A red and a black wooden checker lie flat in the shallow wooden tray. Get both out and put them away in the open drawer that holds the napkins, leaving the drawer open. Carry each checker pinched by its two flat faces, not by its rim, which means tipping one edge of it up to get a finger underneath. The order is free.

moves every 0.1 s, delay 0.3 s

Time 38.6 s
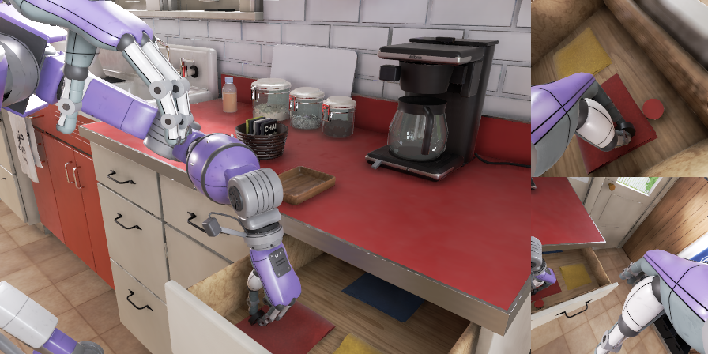C522 R466527348500600500599500486096t515488623i521606624m504606625r487607622e408512291 L498623392473593526433462564003t515468625i516444626m506455565r490458557e451562456

L502488498499500499500t500516500i499483500r500501506
L500480501t500517500i499483500m500500503r500501505
L498468502498500498500t500518500i500483500m500500502e506488516
L497458503497500497500t500518500i500482500m500501503
L497454503496500497500t500518500i500482500
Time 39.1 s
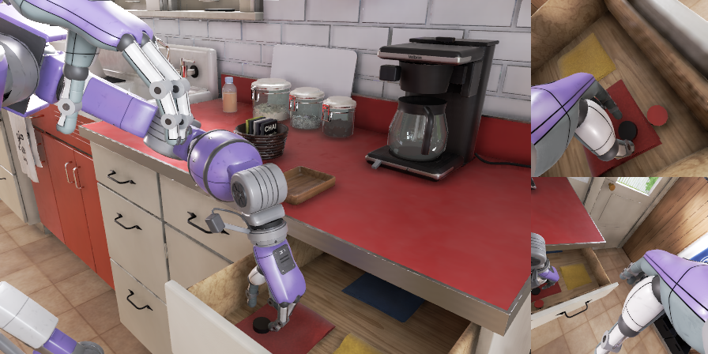C522 R466527348500600500599500486096t515488623i521606624m504606625r487607622e408512291 L499618391474593525433464565032t515486624i515423626m506456571r490459564e452559456

L497454503497500497500t500514499i500483498
L497453503497500497500t500508498
L498454503497500497500
L498453503497500497500e505479510
L497454503497500497500
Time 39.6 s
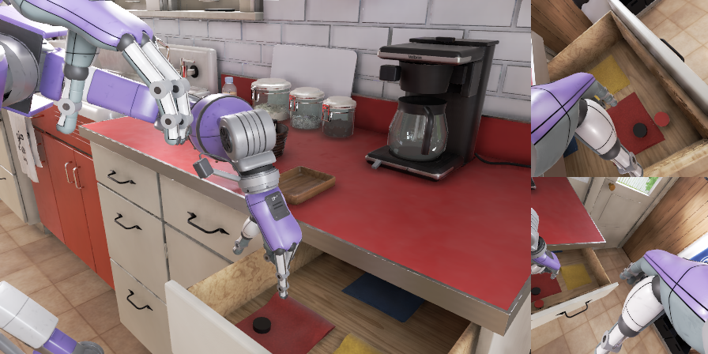C522 R466527348500600500599500486096t515488623i521606624m504606625r487607622e408512291 L497595393480596519431472567069t515511623i515396624m506457574r490460566e456552465

L497461503497500498500
L498473502498500499500
L500485501
L500495500
hold
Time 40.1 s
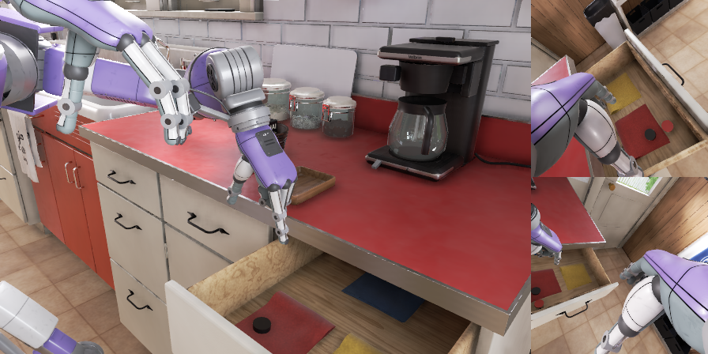C522 R466527348500600500599500486096t515488623i521606624m504606625r487607622e408511291 L496573394485598514430479568071t515512623i515394624m506457574r490460566e457543469

L500500500
hold
hold
hold
hold
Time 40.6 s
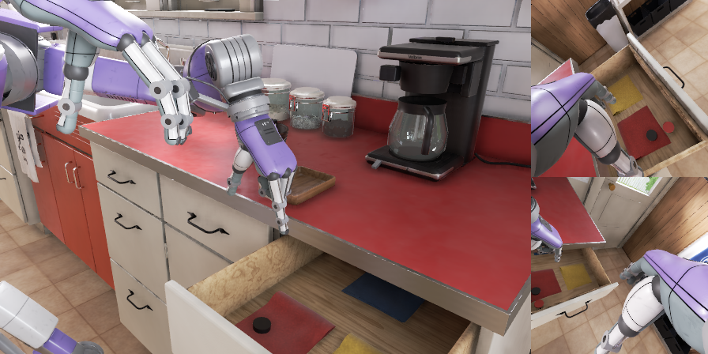C522 R466527348500600500599500486096t515488623i521606624m504606625r487607622e408511291 L496572394485598514430479568071t515512623i515394624m506457574r490460566e458542469

hold
hold
hold
hold
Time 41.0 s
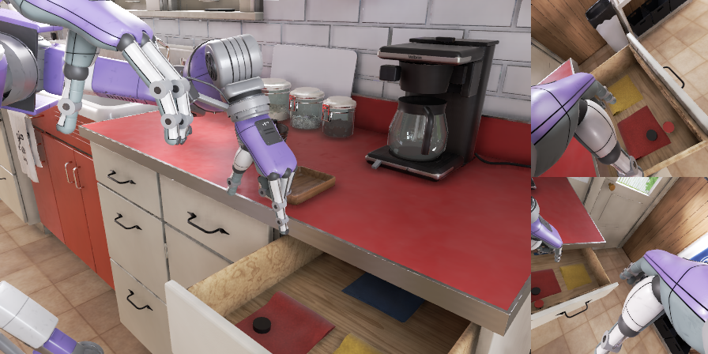C522 R466527348500600500599500486096t515488623i521606624m504606625r487607622e408511291 L496572394485598514430479568071t515512623i515394624m506457574r490460566e458542469

hold
hold
hold
hold
hold
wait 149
done
